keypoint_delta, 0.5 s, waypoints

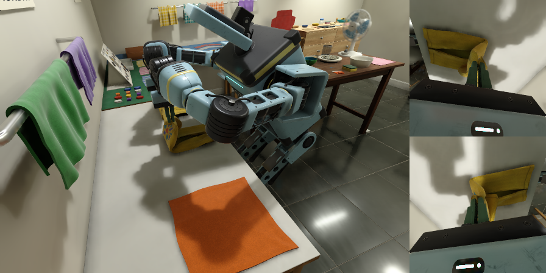R -207 404 863, 4 99 -11, 94 1 34, 4. L -157 405 730, -4 99 12, -94 1 -33, 5. Base. Camera 1349, -3 56 83, 100 5 0

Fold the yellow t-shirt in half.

R545514516505499501496499498 L544513517506501499497501496 B500500500
